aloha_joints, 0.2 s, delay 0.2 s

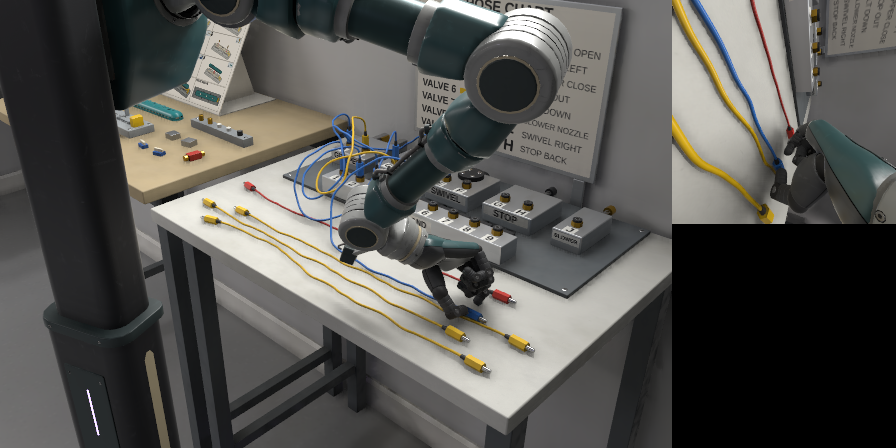R joints 10 80 -88 121 -15 -90 96, 184 -452 10, -23 -64 -73, 94 -34 0, 11, tips 18 29 107, 17 65 108, 6 43 74, -10 40 66, -22 39 59. Torso joints 839. Base. Camera -656 -643 600, 79 39 -46, 43 -90 -2
[0.169, 1.390, -1.533, 2.118, -0.261, -1.570, 1.677, 0.11, 0.018, 0.029, 0.107, 0.017, 0.065, 0.108, 0.006, 0.043, 0.074, -0.010, 0.040, 0.066, -0.022, 0.039, 0.059, 0.839, 0.000, 0.000, 0.000]

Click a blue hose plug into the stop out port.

[0.184, 1.393, -1.518, 2.107, -0.243, -1.550, 1.658, 0.11, 0.018, 0.028, 0.107, 0.017, 0.065, 0.108, 0.006, 0.043, 0.075, -0.010, 0.040, 0.066, -0.021, 0.040, 0.058, 0.839, 0.000, 0.000, 0.000]
